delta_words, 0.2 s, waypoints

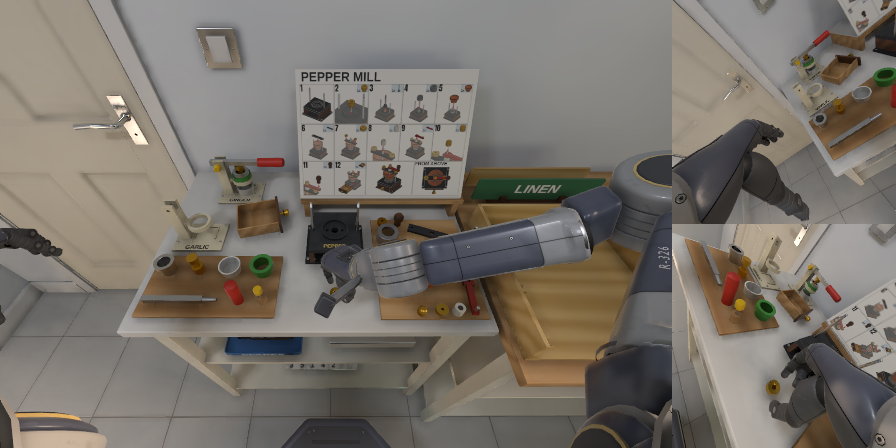R 4 529 285, -1 100 -1, -58 1 82, 23, tips 15 21 124, 15 73 125, 6 44 74, -10 40 66, -21 39 60. L -477 384 218, 0 100 0, 0 0 -100, 96, tips 15 12 123, 21 -106 124, 4 -106 125, -13 -107 122, -28 -104 102. Base. Head 0 49. Camera 580, 0 75 66, 100 0 0

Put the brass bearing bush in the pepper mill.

R left 2 down 8 away 3 tipaway 0 open 1t500499500i500499500m500500499l500500500 L tipaway 0 B500500500 E501500
